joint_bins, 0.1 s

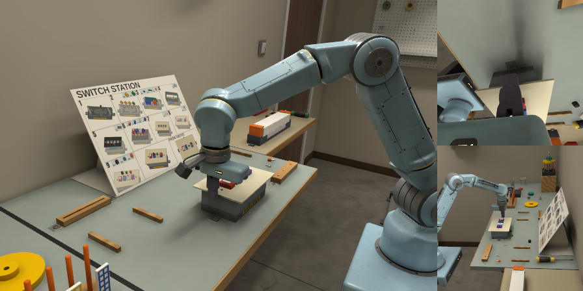R joints -41 30 -4 89 -17 72 105, 480 339 73, 0 1 -100, 100 2 0, 0. Torso joints 405. Camera 125 903 437, 49 -80 -34, -84 -54 5

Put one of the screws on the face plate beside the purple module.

128 128 128 126 127 132 127 0 128
